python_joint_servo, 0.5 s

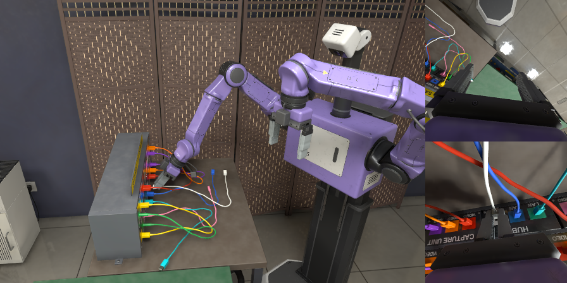R joints 138 18 -8 106 -118 -18 133, 579 -428 59, 53 -31 -79, 50 86 0, 14. L joints 151 23 65 88 5 -120 97, 418 76 409, 0 0 -100, 0 100 0, 94. Torso joints 751. Camera 1051 575 821, -53 -71 -46, -81 59 1
right.servo_j([2.403, 0.308, -0.144, 1.847, -2.058, -0.313, 2.325])
right.gripper.move(0.014)
left.servo_j([2.630, 0.408, 1.129, 1.539, 0.079, -2.099, 1.685])
left.gripper.move(0.094)
torso.move(0.751)

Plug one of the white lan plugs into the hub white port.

right.servo_j([2.392, 0.300, -0.153, 1.826, -2.047, -0.290, 2.310])
right.gripper.move(0.000)
left.servo_j([2.631, 0.407, 1.129, 1.539, 0.080, -2.099, 1.686])
